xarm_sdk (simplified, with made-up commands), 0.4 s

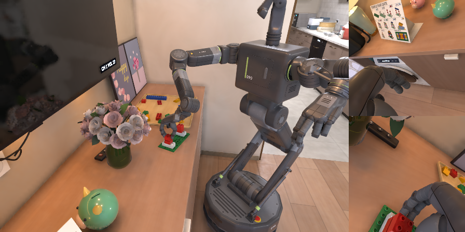R 502 -149 69, 1 -2 -100, 50 -87 2, 25, tips 16 26 124, 23 67 125, 7 66 125, -10 43 56, -22 42 51. L 360 420 327, 0 0 -100, -100 0 0, 77, tips 15 0 124, 24 -93 126, 6 -93 125, -10 -40 66, -21 -39 60. Base. Camera 983 671 692, -47 -75 -47, -84 54 0
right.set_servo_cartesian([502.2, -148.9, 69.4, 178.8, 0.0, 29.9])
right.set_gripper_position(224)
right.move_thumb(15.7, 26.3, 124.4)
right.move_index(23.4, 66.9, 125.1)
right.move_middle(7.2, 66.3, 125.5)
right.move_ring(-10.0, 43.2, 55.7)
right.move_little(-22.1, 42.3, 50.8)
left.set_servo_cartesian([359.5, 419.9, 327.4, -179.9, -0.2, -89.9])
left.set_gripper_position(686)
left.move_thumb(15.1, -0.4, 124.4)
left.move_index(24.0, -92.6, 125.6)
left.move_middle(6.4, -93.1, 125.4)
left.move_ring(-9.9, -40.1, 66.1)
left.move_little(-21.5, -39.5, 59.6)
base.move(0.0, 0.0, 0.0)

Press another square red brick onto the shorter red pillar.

right.set_servo_cartesian([501.1, -150.0, 65.8, 178.8, 0.0, 29.9])
right.set_gripper_position(95)
right.move_thumb(18.0, 59.4, 111.3)
right.move_index(21.3, 51.0, 119.9)
right.move_middle(5.6, 46.9, 117.0)
right.move_ring(-10.3, 42.6, 56.0)
right.move_little(-21.6, 41.9, 51.1)
left.set_servo_cartesian([359.8, 420.0, 327.3, -179.9, -0.2, -89.9])
left.set_gripper_position(684)
left.move_thumb(15.2, 0.0, 124.5)
left.move_index(24.2, -93.2, 125.6)
left.move_middle(6.4, -93.3, 125.4)
left.move_ring(-9.9, -40.2, 65.4)
left.move_little(-21.0, -39.5, 59.3)
